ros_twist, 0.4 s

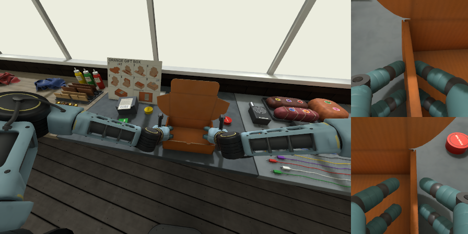R 525 -137 81, 76 2 -65, -1 -100 -3, 23, tips 19 -19 132, 19 20 131, -19 19 131, -19 -18 131. L 535 99 58, 75 -12 -65, -13 -99 3, 5, tips 18 10 132, 19 -12 131, -19 -9 126, -19 11 127. Base. Head 6 43. Camera 136 8 533, 73 7 -68, 10 -99 0

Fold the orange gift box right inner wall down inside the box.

right_twist: {linear: {x: 0.000, y: 0.000, z: 0.001}, angular: {x: 0.00, y: 0.00, z: 0.00}}
right_gripper: {position: 0.015}
right_thumb: {thumb_x: 0.000, thumb_y: 0.023, thumb_z: 0.000}
right_index: {index_x: 0.000, index_y: -0.004, index_z: 0.000}
right_middle: {middle_x: 0.000, middle_y: -0.017, middle_z: -0.001}
right_ring: {ring_x: 0.000, ring_y: 0.016, ring_z: 0.002}
left_twist: {linear: {x: 0.000, y: 0.000, z: 0.000}, angular: {x: 0.00, y: 0.00, z: 0.00}}
left_gripper: {position: 0.000}
left_thumb: {thumb_x: 0.000, thumb_y: 0.000, thumb_z: 0.000}
left_index: {index_x: 0.000, index_y: 0.000, index_z: 0.000}
left_middle: {middle_x: 0.000, middle_y: 0.000, middle_z: 0.000}
left_ring: {ring_x: 0.000, ring_y: 0.000, ring_z: 0.000}
cmd_vel: {linear: {x: 0.000, y: 0.000}, angular: {z: 0.000}}
head: {pan: 0.00, tilt: 0.00}
